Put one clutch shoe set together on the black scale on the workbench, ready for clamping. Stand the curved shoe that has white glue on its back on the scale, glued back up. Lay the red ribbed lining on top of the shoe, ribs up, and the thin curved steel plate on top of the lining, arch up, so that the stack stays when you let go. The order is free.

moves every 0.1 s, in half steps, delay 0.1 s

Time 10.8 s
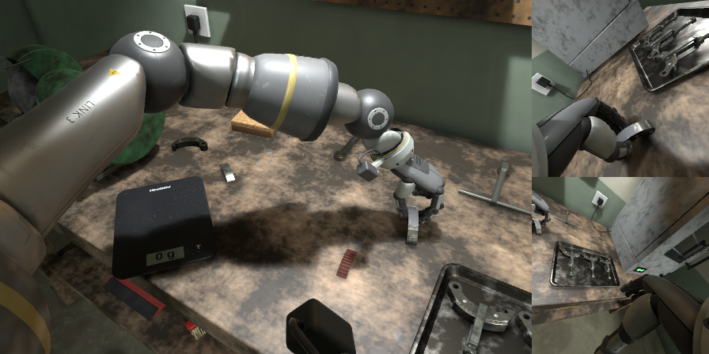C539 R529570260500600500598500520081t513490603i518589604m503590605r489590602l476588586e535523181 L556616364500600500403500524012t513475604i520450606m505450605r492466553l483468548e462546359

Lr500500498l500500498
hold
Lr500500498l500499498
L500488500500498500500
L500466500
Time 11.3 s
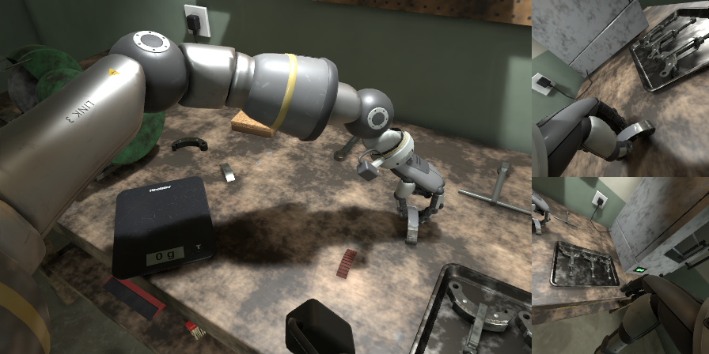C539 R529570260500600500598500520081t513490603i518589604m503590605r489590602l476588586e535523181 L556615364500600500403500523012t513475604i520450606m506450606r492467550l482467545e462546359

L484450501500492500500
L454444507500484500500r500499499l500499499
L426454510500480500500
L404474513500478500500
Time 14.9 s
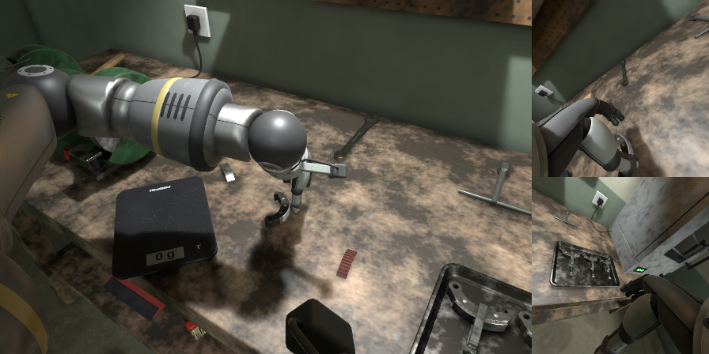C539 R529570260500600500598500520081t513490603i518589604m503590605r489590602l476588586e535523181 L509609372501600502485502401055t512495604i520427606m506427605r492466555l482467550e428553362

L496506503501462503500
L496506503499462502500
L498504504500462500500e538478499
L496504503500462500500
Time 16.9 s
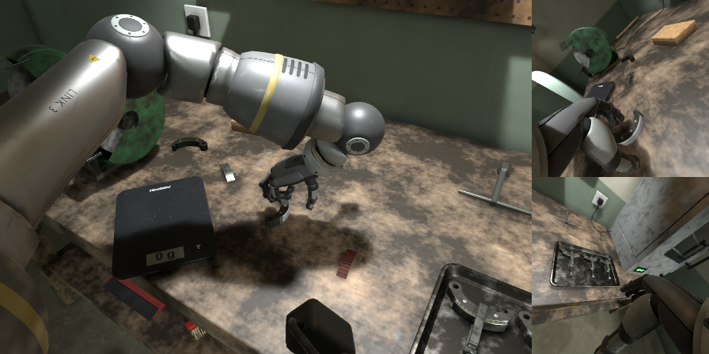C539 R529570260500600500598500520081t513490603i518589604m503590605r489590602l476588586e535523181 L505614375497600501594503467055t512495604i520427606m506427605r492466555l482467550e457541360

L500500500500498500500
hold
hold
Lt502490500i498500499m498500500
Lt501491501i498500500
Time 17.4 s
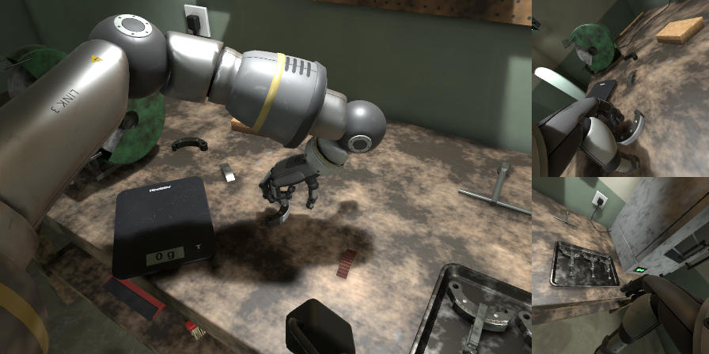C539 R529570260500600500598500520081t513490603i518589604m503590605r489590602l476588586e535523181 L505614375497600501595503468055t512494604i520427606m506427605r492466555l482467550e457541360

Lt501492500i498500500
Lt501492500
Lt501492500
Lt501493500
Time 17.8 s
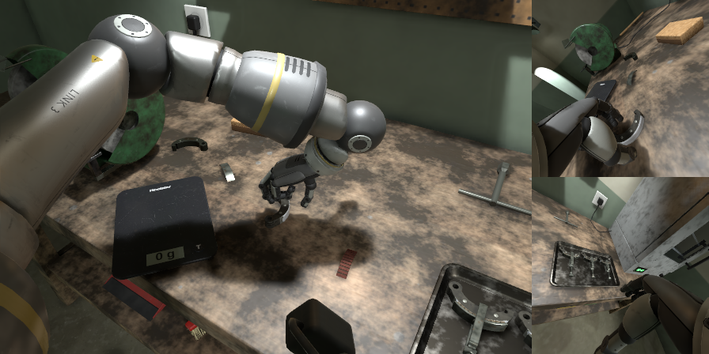C539 R529570260500600500598500520081t513490603i518589604m503590605r489590602l476588586e535523181 L505614375497600501595503468042t514481605i518427605m504427605r492466555l482467550e457541360

Lt501493500
Lt501493499
Lt501493499
hold
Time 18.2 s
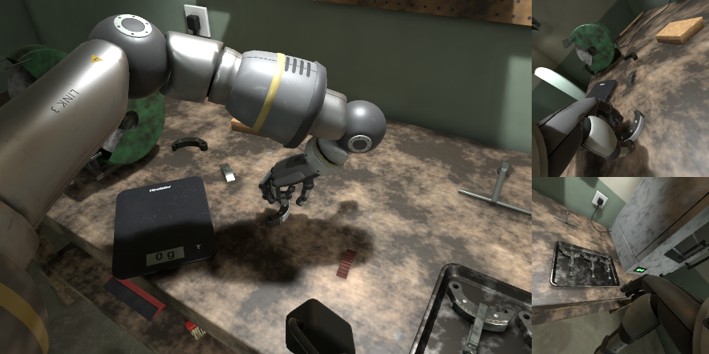C539 R529570260500600500598500520081t513490603i518589604m503590605r489590602l476588586e535523181 L505614375497600501595503468033t515473604i518427605m504427605r492466555l482467550e457541360

hold
Lt500499500
L499502502
L499514502500496500500
L497526501500492500500
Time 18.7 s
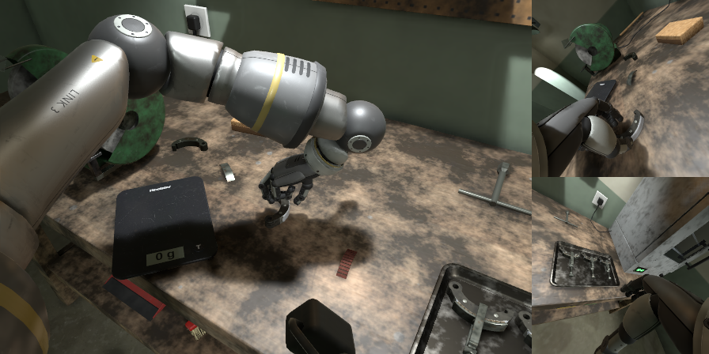C539 R529570260500600500598500520081t513490603i518589604m503590605r489590602l476588586e535523181 L505615375497600501595503469031t516471604i518427605m504427605r492466555l482467550e458542360

L499526502500492500500
L502518501500494500500
L500512500
L500508500500498500500e506494496
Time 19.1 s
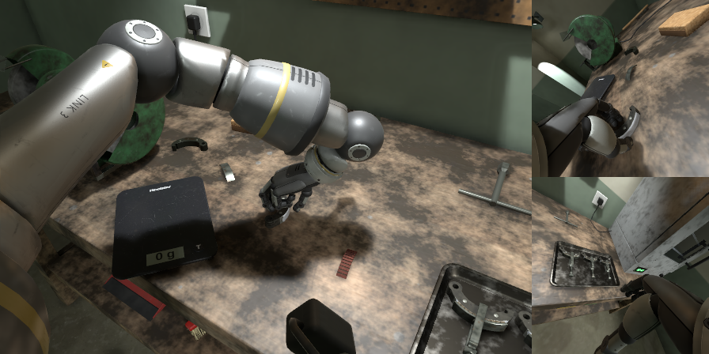C539 R529570260500600500598500520081t513490603i518589604m503590605r489590602l476588586e535523181 L505620376496600501596504474031t516471604i518427605m504427605r492466555l482467550e460543359

L499506502
hold
hold
hold
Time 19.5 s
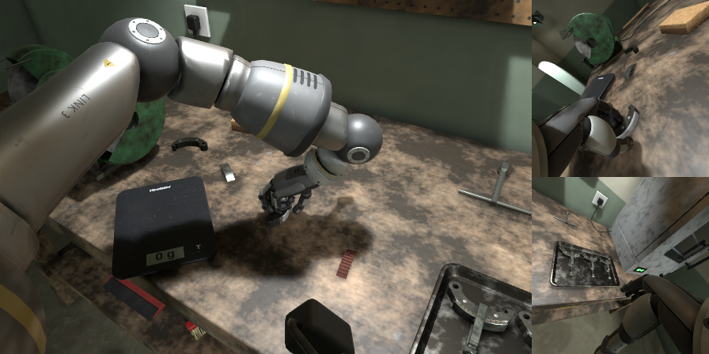C539 R529571260500600500598500520081t513490603i518589604m503590605r489590602l476588586e535523181 L505621376496600501597504474031t516471604i518427605m504427605r492466555l482467550e460542359

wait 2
Lt501492498i500505500m499503500
Lt501490496
Lt501490496i500505500m500503500
Lt501490496i500504500m500503500
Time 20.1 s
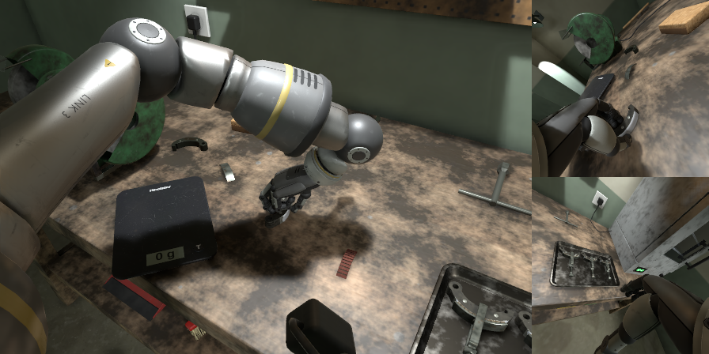C539 R529570260500600500598500520081t513490603i518589604m503590605r489590602l476588586e535523181 L505621376496600501597504474020t516463601i518431605m503430605r492466555l482467550e460542359

Lt501491496i500504500m500503500
Lt500491496i500503500m500503501
Lt500491495i500505499m500503500
Lt500491495i500505500
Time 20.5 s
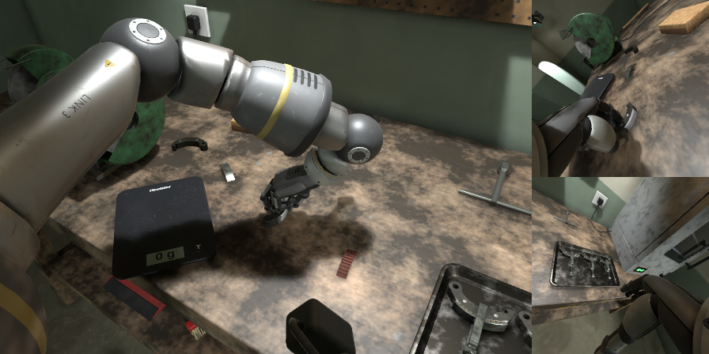C539 R529570260500600500598500520081t513490603i518589604m503590605r489590602l476588586e535523181 L505621376496600501597504474012t517457599i518432606m503432606r492466555l482467550e460542359

Lt500491495m501504500
Lm501504499
Lm501505499
hold
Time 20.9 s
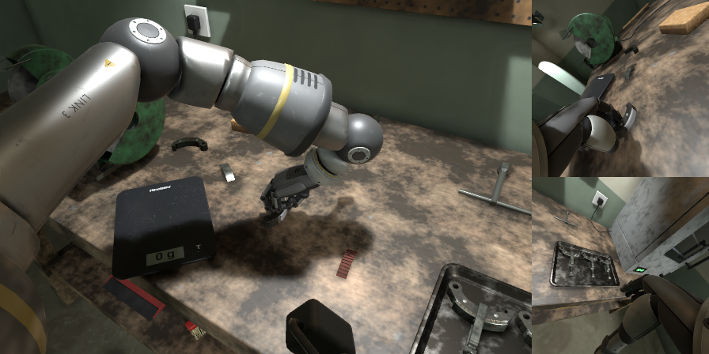C539 R529570260500600500598500520081t513490603i518589604m503590605r489590602l476588586e535523181 L505620376496600501597504474011t517456599i518432606m504432606r492466555l482467550e460542359

L500500500
L500496500
L498488499499502497500
L487478498497512492500
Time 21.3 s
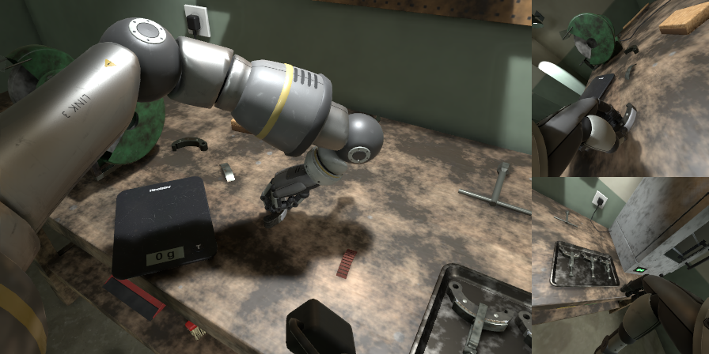C539 R529571260500600500598500520081t513490603i518589604m503590605r489590602l476588586e535523181 L505620376496600501596504474011t517456598i518432606m504433605r492466555l482467550e460542359

L476472499495524487500
L470470498493530483500
L470470497493530483500
L472470498492530485500
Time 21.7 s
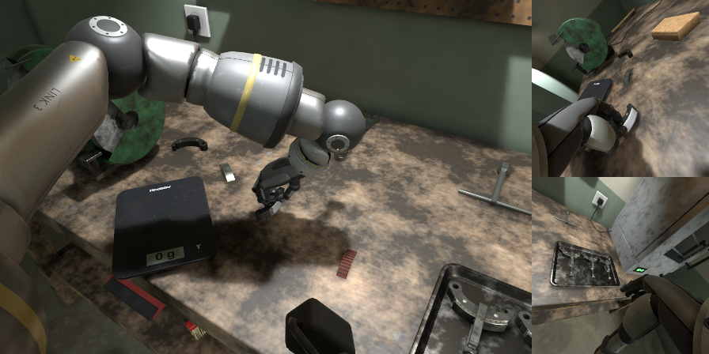C539 R529570260500600500598500520081t513490603i518589604m503590605r489590602l476588586e535523181 L500614375507600497590492458010t517455598i518431606m504432606r492466555l482467550e442544362

L472470498490532484500
L471470499490532484500
L470472501489530486500
L470476501488530488500
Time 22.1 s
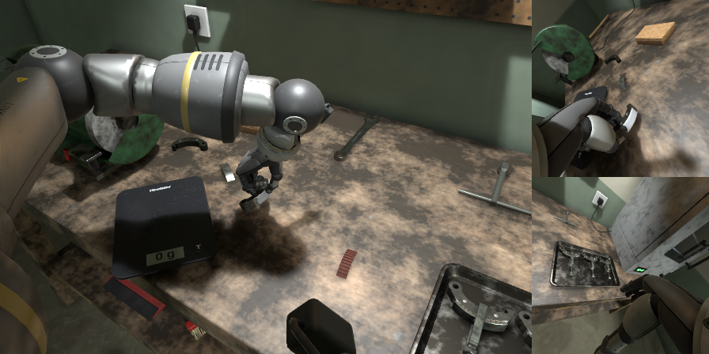C539 R529570260500600500598500520081t513490603i518589604m503590605r489590602l476588586e535523181 L494608374517598487576479439010t517455598i518431606m504432606r492466555l482467550e425555362

L471482499486530488500
L472490502486530488500
L472496502486532488500
L472500502485532490500
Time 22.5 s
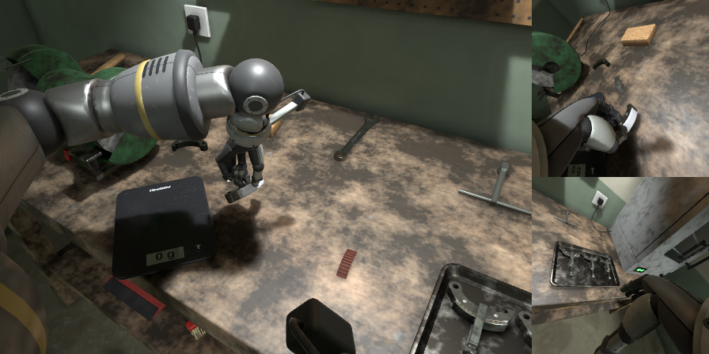C539 R529570260500600500598500520081t513490603i518589604m503590605r489590602l476588586e535523181 L488604374522594473558465427010t517455598i518431606m504432606r492466555l482467550e413566358

L473500500485530490500
L475500501485530490500e466520483
L474498503484530492500e467508486
L472498502483530494500e470502488
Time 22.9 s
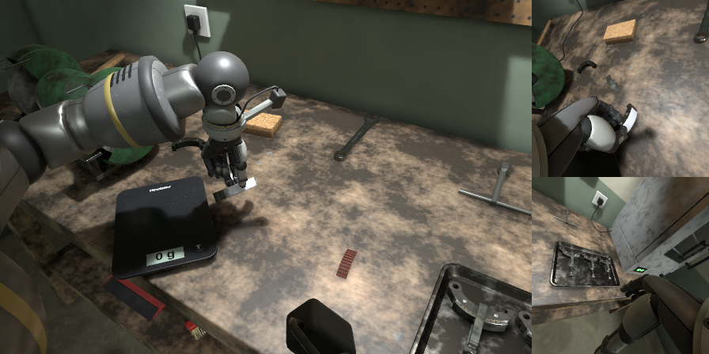C539 R529570260500600500598500520081t513490603i518589604m503590605r489590602l476588586e535523181 L482604374520588457537453420010t517455598i518431606m504432606r492466555l482467550e406571354

L474500503482532496500
L474500503482532496500e482504491
L474500503482530496500e485494495
L475500501481530497500e488494497
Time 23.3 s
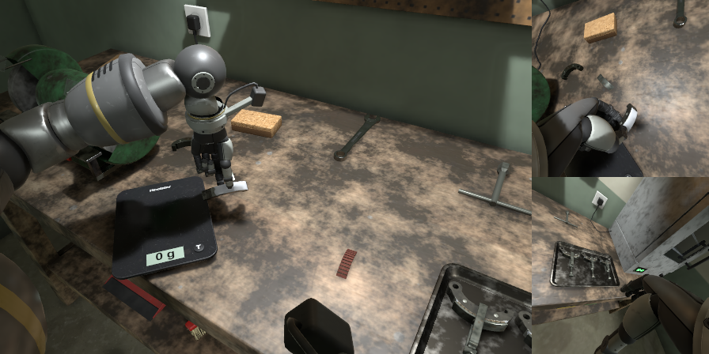C539 R529570260500600500598500520081t513490603i518589604m503590605r489590602l476588586e535523181 L476604374512581442516441421010t517454598i518431606m504432606r492466555l482467550e401571352

L475498501481532497500e494494499
L476500504482532500500e496486503
L478500505482530500500e497480505
L477500502481530502500e503478504
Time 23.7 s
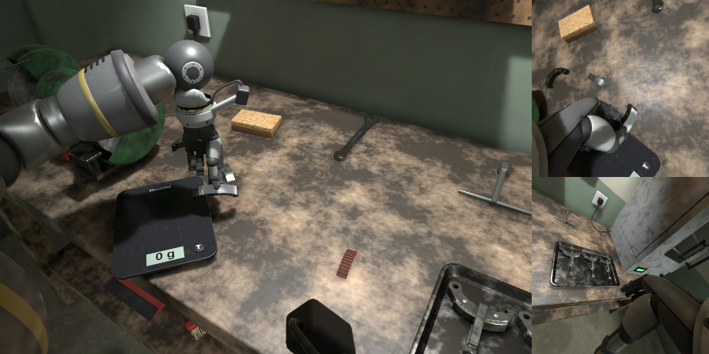C539 R529571260500600500598500520081t513490603i518589604m503590605r489590602l476588586e535523181 L471604374498572430498430428010t517454598i518431606m504432606r492466555l482467550e400569352

L477500502483530503500e505476507
L479500503482530505500e509476509
L479500503482532505500e510482507
L477500502483532507500e513486509
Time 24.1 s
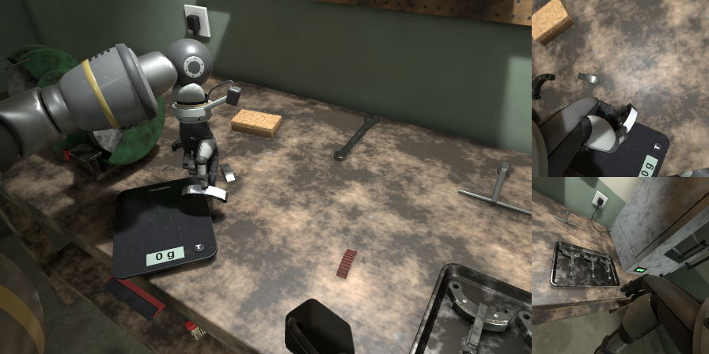C539 R529571260500600500598500520081t513490603i518589604m503590605r489590602l476588586e535523181 L465604374480561423485421441010t517454598i518431606m504432606r492466555l482467550e402564354

L479500503483530507500
L479500501483530507500
L478504500484530510500
L482502500484532510500
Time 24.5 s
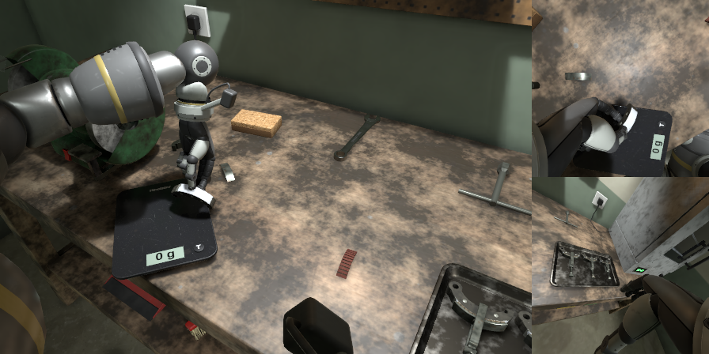C539 R528570260500600500598500520081t513490603i518589604m503590605r489590602l476588586e535523181 L460604374460550423477413456010t517454598i518431606m504432606r492466555l482467550e406562356

L480502499484532510500
L478506500486530511500
L478512500487530514500e519484507
L480518499487530514500e521480508
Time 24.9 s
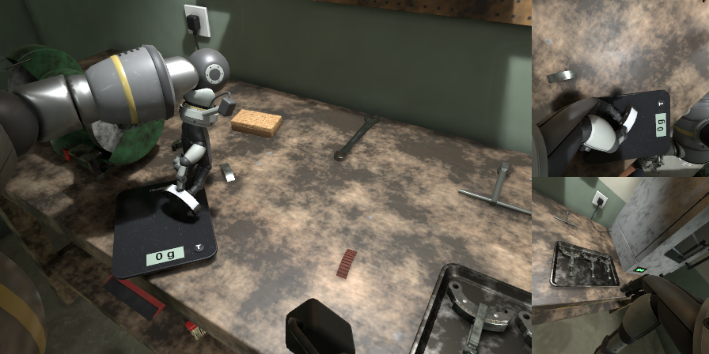C539 R529570260500600500598500520081t513490603i518589604m503590605r489590602l476588586e535522181 L454604374439537430476407472010t517454598i518431606m504432606r492466555l482467550e410559358

L481518497488528512500e519482507
L487512498494518508500e512490503
Le504498502
L500500500500502500500
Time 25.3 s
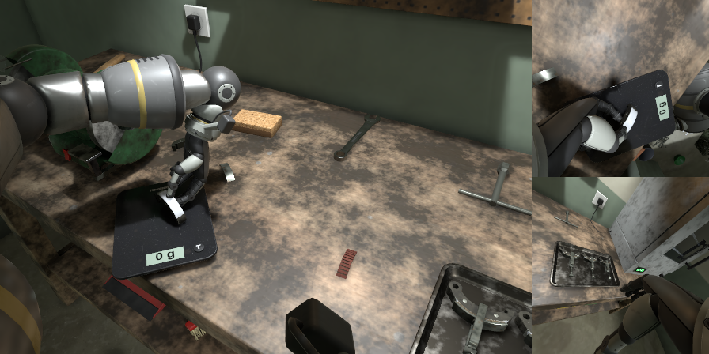C539 R529570260500600500598500520081t513490603i518589604m503590605r489590602l476588586e535522181 L451607374426527439479404483010t517454598i518431606m504432606r492466555l482467550e412557359

hold
hold
L500502500497500496500
L500506500495500493500
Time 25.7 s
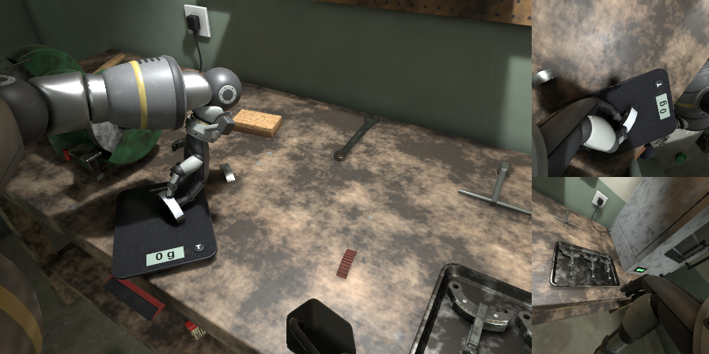C539 R529570260500600500598500520081t513490603i518589604m503590605r489590602l476588586e535522181 L451607374425527439479404483010t517454598i518431606m504432606r492466555l482467550e412557359

L500508500
L500506500498498499500
hold
L500500500500500500500
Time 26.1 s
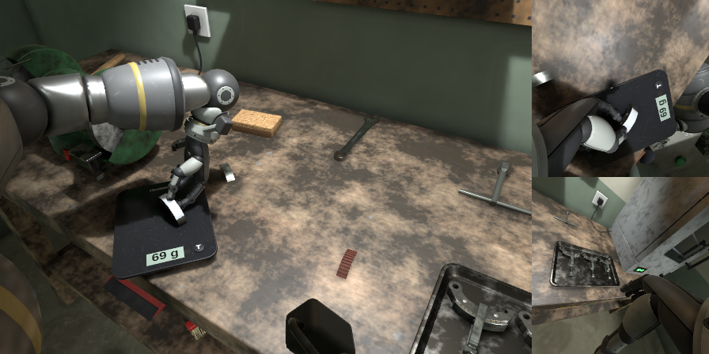C539 R529570260500600500598500520081t513490603i518589604m503590605r489590602l476588586e535522181 L451608374427528438476404485010t517454598i518431606m504432606r492466555l482467550e412557359

hold
hold
Lt497510505i500498500m500496500
Li500497500
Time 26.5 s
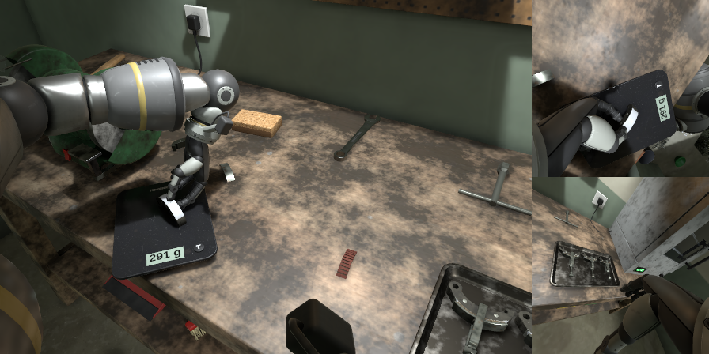C539 R529571260500600500598500520081t513490603i518589604m503590605r489590602l476588586e535522181 L451608374426528438476404486010t517454598i518431606m504432606r492466555l482467550e412557359

Lt498511504i500496500m500496500
Lt498511504i500499500m500498500
L500502500t498510503i500501500m500499500
Lt498509502i500502500
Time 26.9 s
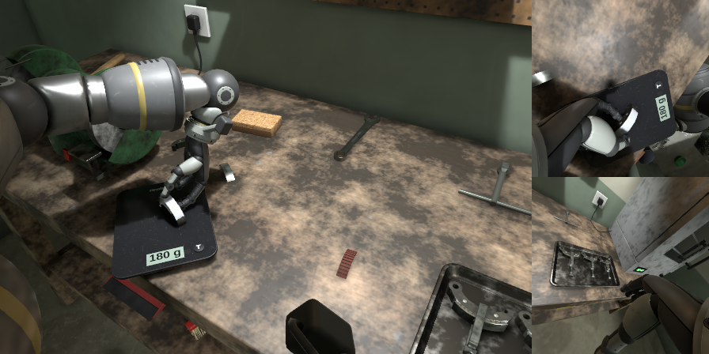C539 R529570260500600500598500520081t513490603i518589604m503590605r489590602l476588586e535522181 L451608374426528438476404485027t513469604i518428606m504429606r492466555l482467550e412557359

Lm500500501
Lt499504500i500501500
hold
Lt500501500m500499500
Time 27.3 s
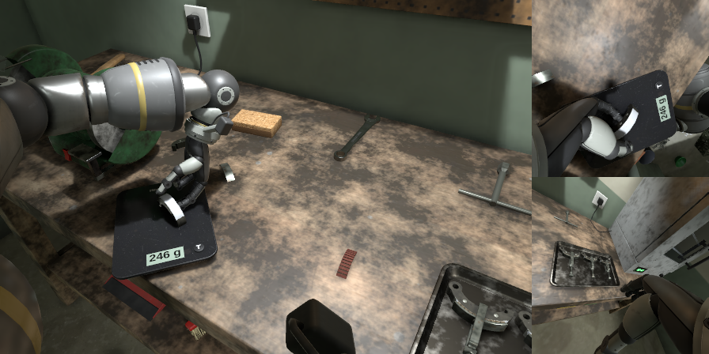C539 R529571260500600500598500520081t513490603i518589604m503590605r489590602l476588586e535522181 L451609374426528438476404485033t512476605i518430606m504430606r492466555l482467550e412557359

Lm501498499
hold
hold
L505500504m500498499
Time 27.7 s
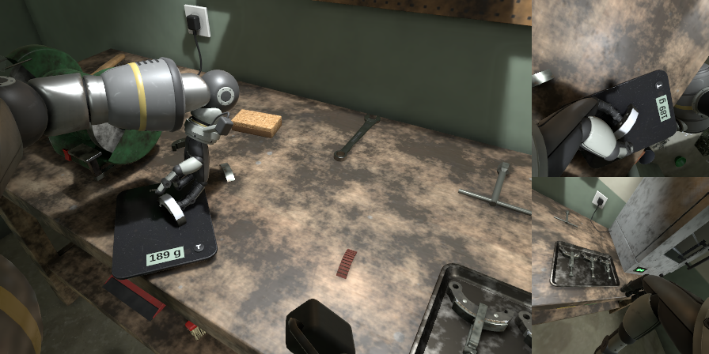C539 R529570260500600500598500520081t513490603i518589604m503590605r489590602l476588586e535522181 L451609374426528438476404485034t512477605i518430606m505430606r492466555l482467550e412557359

L511500510m499497500
L520500514
L526498519501500498500m498497501
L530488517506504492500
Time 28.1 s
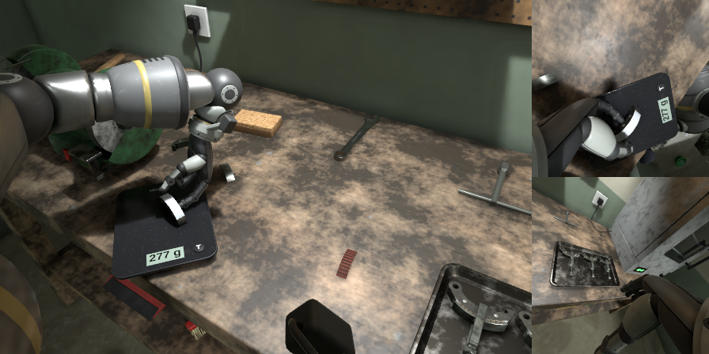C539 R529570260500600500598500520081t513490603i518589604m503590605r489590602l476588586e535522181 L454608377427528438476404485034t512477605i518430606m504429605r492466555l482467550e417556360

L528478511514506485500m500499501
L526472502520508478500t500497500m501501500
L525472494523510476500t500494499m501502499
L522474491522510477500t500494499i500499499m500501499
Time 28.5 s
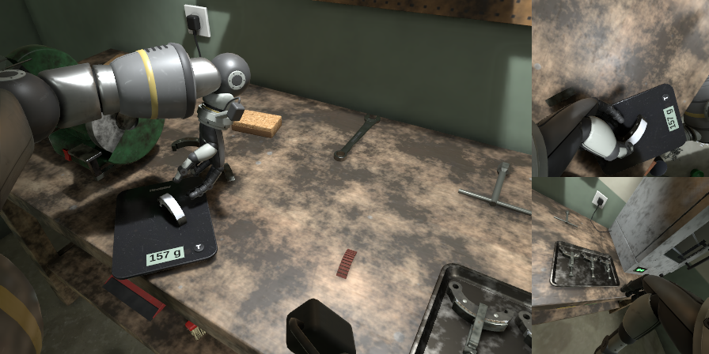C539 R529570260500600500598500520081t513490603i518589604m503590605r489590602l476588586e535522181 L460604379428544446463410476033t512475605i518430606m504428606r492466555l482467550e414557359

L519476489519508480500t500495499m500501499
Re502500501 L512486493511504487500e487500496
Lt500498500
hold
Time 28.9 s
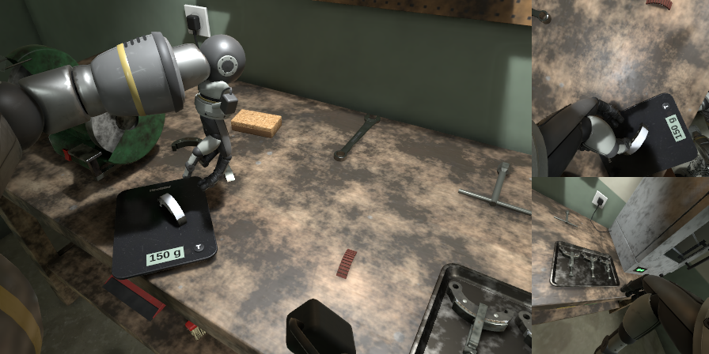C539 R529570260500600500598500519081t513490603i518589604m503590605r489590602l476588586e535522181 L463601377432558455452418468028t512470604i518429605m504429605r492466555l482467550e410558358

hold
L517498488503508495500t500512500i502510500m502510500
L540500477506516487500t501511500
L557500470509522482500t501511500
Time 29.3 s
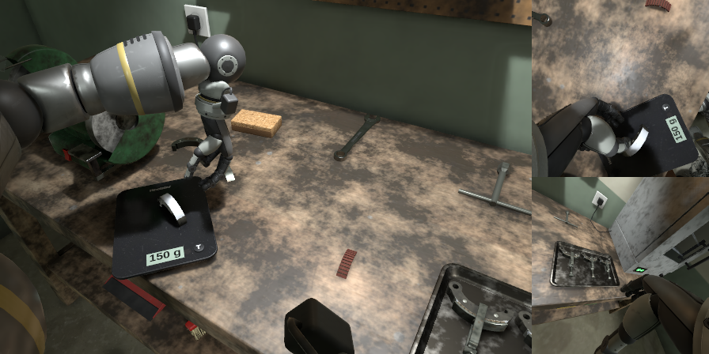C539 R528570260500600500598500520081t513490603i518589604m503590605r489590602l476588586e535522181 L466601376432560459448420469027t512474605i519434605m505435605r492466555l482467550e411558358

L561498466510526480500t500505500
L561498463511528478500
L560498465510528476500
L559498466506526474500
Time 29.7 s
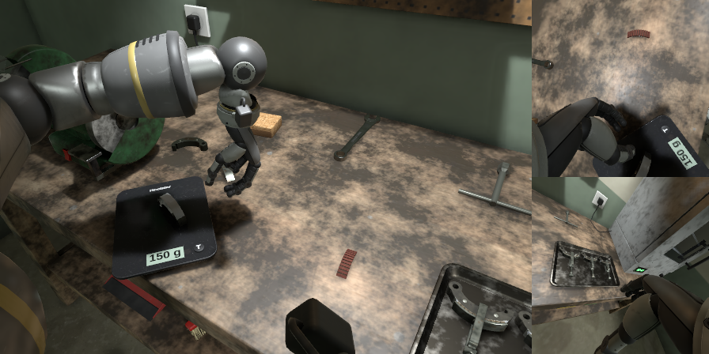C539 R529570260500600500598500520081t513490603i518589604m503590605r489590602l476588586e535522181 L479601369435573477432431475030t513481604i520439605m506439605r492466555l482467550e415557360

L556500467506526474500
L553500468505528476500
L553498468503528475500
L553498468502528474500
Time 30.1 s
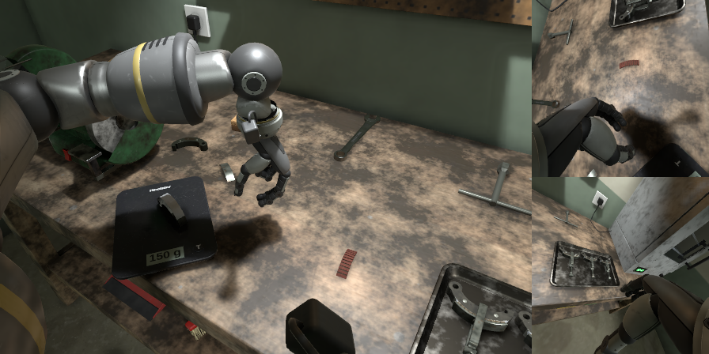C539 R529570260500600500598500520081t513490603i518589604m503590605r489590602l476588586e535522181 L492601363447584493416446488030t513482604i520439605m506439605r492466555l482467550e418556360

L553500470500528473500
L553500470499526475500
L553500470497526474500
L554502471497528474500
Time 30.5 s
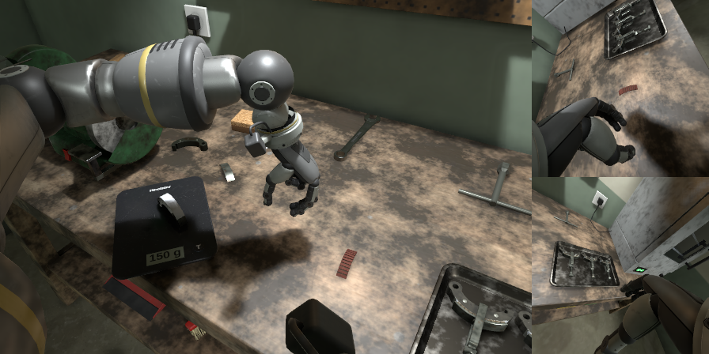C539 R529570260500600500598500520081t513490603i518589604m503590605r489590602l476588586e535522181 L504601357463593502407463506030t513482604i520439605m506439605r492466555l482467550e421554361

L554504471496528476500
L554508471494528475500
L554514471493528474500
L553526473492526476500
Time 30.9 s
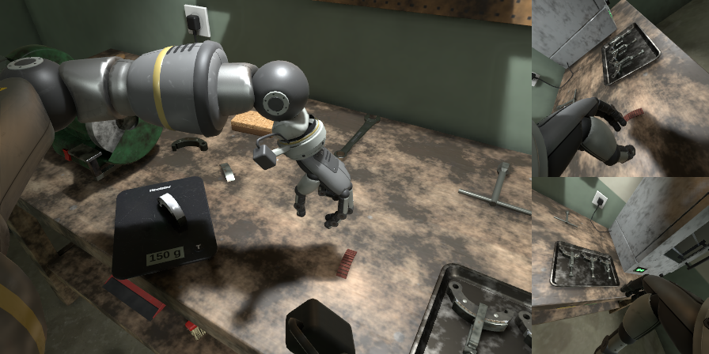C539 R529570260500600500598500520081t513490603i518589604m503590605r489590602l476588586e535522181 L516603351482598505406481527030t513482604i520439605m506439605r492466555l482467550e426552362

L550536475491526478500
L533542483492522480500
L514540494494516486500
L503530499
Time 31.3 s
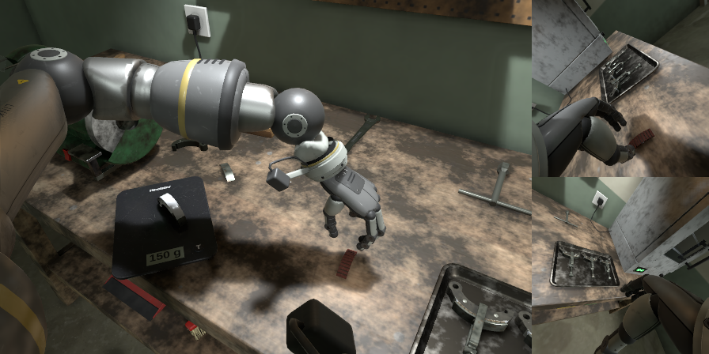C539 R529571260500600500598500520081t513490603i518589604m503590605r489590602l476588586e535522181 L526611346498600501410498544030t513482604i520439605m506439605r492466555l482467550e431551363

L501518498
L499508497498500499500
L498504499
hold
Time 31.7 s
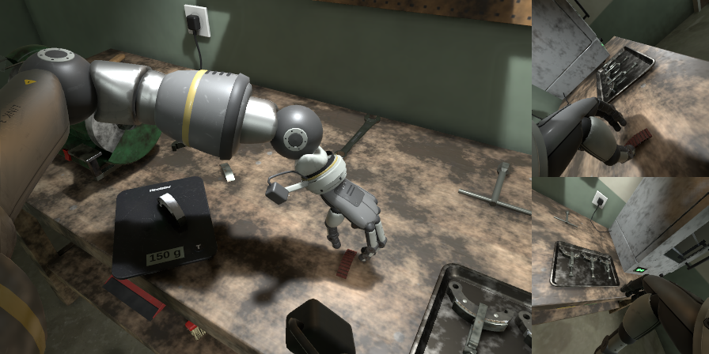C539 R529570260500600500598500520081t513490603i518589604m503590605r489590602l476588586e535522181 L526614346500600500411500546030t513482604i520439605m506439605r492466555l482467550e431551363

L500502500
hold
hold
L500514500
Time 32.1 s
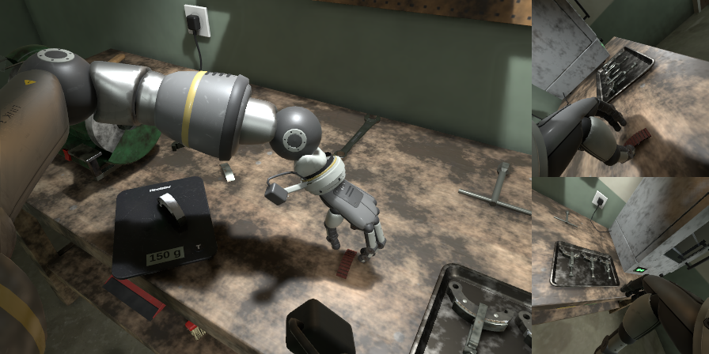C539 R529570260500600500598500520081t513490603i518589604m503590605r489590602l476588586e535522181 L526614346500600500411500546030t513482604i520439605m506439605r492466555l482467550e431551363

L500528500
L500532500
L499526502
L497518501
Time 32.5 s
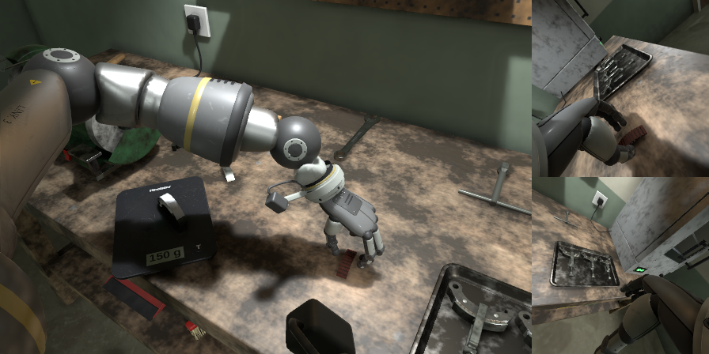C539 R529571260500600500598500520081t513490603i518589604m503590605r489590602l476588586e535522181 L526620346500600500411500546030t513482604i520439605m506439605r492466555l482467550e433551363

L500510500
L500506500
L500504500
hold
